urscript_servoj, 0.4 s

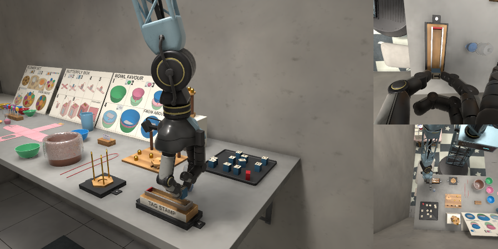R joints 39 43 1 122 15 13 -63, 499 -328 93, 8 2 -100, 98 17 8, 17, tips 0 -20 176, 30 126 156, 0 20 178, -30 -25 119. Torso joints 617. Base. Camera 88 -767 423, 67 69 -29, 71 -70 -1
servoj([0.6841, 0.7505, 0.0109, 2.1264, 0.2558, 0.2238, -1.0966])
rq_move(227)
set_thumb([0.000, -0.020, 0.176])
set_index([0.030, 0.126, 0.156])
set_middle([0.000, 0.020, 0.178])
set_ring([-0.030, -0.025, 0.119])
set_torso([0.617])
set_base([0.000, 0.000, 0.0000])

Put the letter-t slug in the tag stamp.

servoj([0.6838, 0.7592, 0.0091, 2.1192, 0.2527, 0.2238, -1.0981])
rq_move(252)
set_thumb([0.000, -0.014, 0.173])
set_middle([0.000, 0.009, 0.174])
set_base([0.000, 0.000, -0.0001])
